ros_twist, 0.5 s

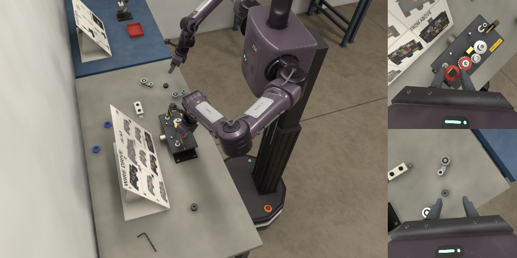R 408 -416 120, 41 -15 -90, -35 -94 0, 50. L 434 61 134, 23 -24 -94, -69 -73 1, 38. Base. Camera 551 923 1224, -12 -62 -77, -98 20 0

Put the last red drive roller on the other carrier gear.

right_twist: {linear: {x: 0.000, y: 0.000, z: 0.000}, angular: {x: 0.00, y: 0.00, z: 0.00}}
right_gripper: {position: 0.050}
left_twist: {linear: {x: 0.000, y: -0.191, z: -0.005}, angular: {x: -0.07, y: -0.07, z: -0.68}}
left_gripper: {position: 0.000}
cmd_vel: {linear: {x: 0.000, y: 0.000}, angular: {z: 0.000}}
